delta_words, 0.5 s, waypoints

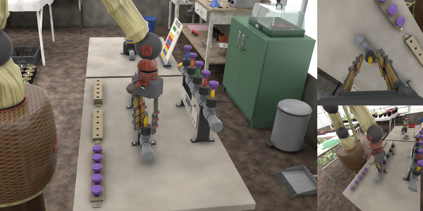R -19 591 991, 0 100 1, -85 -1 53, 46. Camera 697, 2 46 89, 100 -4 0

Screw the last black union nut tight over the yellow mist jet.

R right 0 ccw 64 close 1
